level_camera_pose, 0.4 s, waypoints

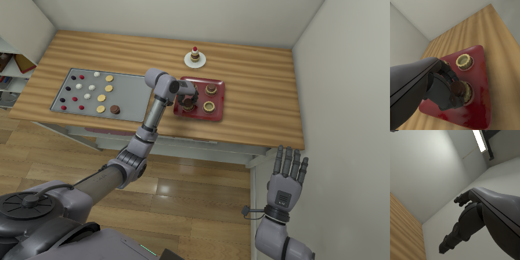R 272 522 91, 44 43 79, -7 -86 51, 96, tips 15 -12 123, 26 105 124, 5 106 125, -16 106 122, -40 102 103. L -33 680 410, 1 100 -1, -92 0 -38, 38, tips 15 -19 125, 23 -72 125, 5 -72 125, -12 -42 57, -28 -39 52. Base. Camera 1524, 0 93 36, 100 0 0
R568630273544543579493414551096t500500500i500500500m500500500r500500500l500500500 L492670352501600499408500462038t500500500i500500500m500500500r500500500l500500500 B500500500

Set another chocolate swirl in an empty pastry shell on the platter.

R568630273544544578493414551096 L492670352500600499407500464042t500502500i500498500m500498500
